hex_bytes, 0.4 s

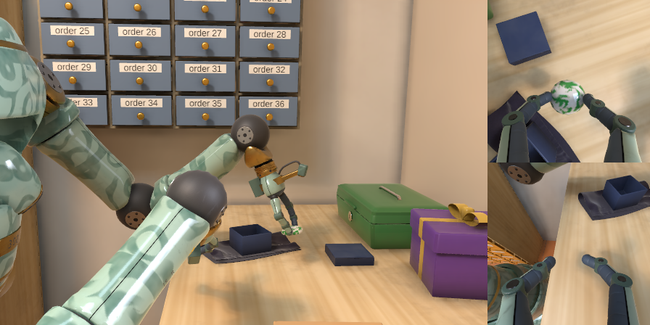R -77 227 591, -15 63 76, 98 0 20, 26, tips 0 -18 96, 0 18 97. L 83 224 704, 42 90 -15, -34 0 -94, 29, tips 0 19 96, 0 -21 97. Camera 299, 0 16 99, 100 -1 0

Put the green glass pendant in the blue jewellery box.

803800803800800800B118008008008008008004935FE66780297B7FCD45800800800800800800
